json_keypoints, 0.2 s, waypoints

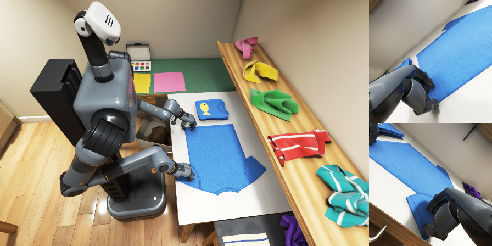R 331 -191 818, 1 0 -100, 100 -2 1, 34, tips 17 21 123, 26 71 125, 6 72 125, -15 72 121. L 407 115 817, 1 0 -100, -100 1 -1, 26, tips 17 -25 124, 25 -68 124, 6 -67 124, -14 -68 121. Base. Camera 240 -573 1721, 13 63 -77, 99 -14 5
{"right": {"points": [330.6, -191.0, 937.5, 304.3, -190.7, 817.4, 358.2, -191.6, 817.7], "thumb": [16.6, 21.3, 123.4], "index": [25.7, 71.4, 125.0], "middle": [5.6, 71.9, 124.7], "ring": [-14.8, 72.3, 121.1]}, "left": {"points": [405.5, 115.2, 936.8, 383.8, 115.1, 816.6, 429.4, 114.4, 817.0], "thumb": [17.1, -25.5, 123.6], "index": [25.4, -67.7, 124.2], "middle": [5.6, -67.5, 124.3], "ring": [-14.5, -68.1, 121.1]}, "base": [0.0, 0.0, 0.000]}

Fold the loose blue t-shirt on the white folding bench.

{"right": {"points": [331.8, -190.9, 934.2, 308.0, -190.7, 814.3, 355.5, -191.5, 814.2], "thumb": [16.6, 25.3, 123.4], "index": [25.2, 66.4, 125.0], "middle": [5.6, 67.9, 124.7], "ring": [-14.8, 68.3, 121.1]}, "left": {"points": [406.6, 115.0, 933.0, 385.6, 115.0, 813.0, 427.1, 114.4, 813.0], "thumb": [17.1, -29.5, 123.6], "index": [25.4, -66.2, 124.7], "middle": [5.6, -64.5, 124.8], "ring": [-14.5, -64.0, 121.1]}}
